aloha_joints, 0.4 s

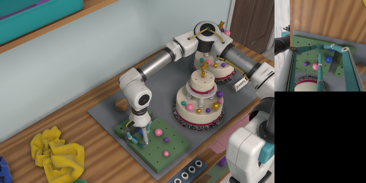R joints 110 1 -106 88 -73 75 -78, 420 173 89, 0 0 -100, 95 -32 0, 30, tips 0 -21 200, 19 10 200, -19 10 199. Torso joints 313. Camera -177 645 1158, 56 -44 -71, -65 -76 -4
[1.920, 0.011, -1.847, 1.544, -1.271, 1.317, -1.362, 0.17, 0.000, -0.021, 0.200, 0.019, 0.010, 0.200, -0.019, 0.010, 0.199, 0.313]

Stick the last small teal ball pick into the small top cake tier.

[1.900, 0.001, -1.880, 1.543, -1.288, 1.280, -1.357, 0.17, 0.000, -0.021, 0.200, 0.019, 0.011, 0.200, -0.019, 0.010, 0.200, 0.314]
